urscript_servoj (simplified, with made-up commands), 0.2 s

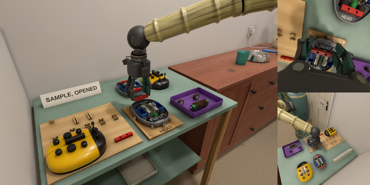R joints 138 33 34 93 -49 -68 45, 794 -263 884, 1 1 -100, -22 -98 -1, 67. Torso joints 410. Camera 336 172 1244, 63 -60 -49, -69 -72 -1
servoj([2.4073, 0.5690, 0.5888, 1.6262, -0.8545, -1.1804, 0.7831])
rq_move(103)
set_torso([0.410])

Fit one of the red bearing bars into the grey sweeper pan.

servoj([2.3956, 0.5766, 0.5740, 1.6278, -0.8699, -1.1619, 0.7759])
rq_move(128)
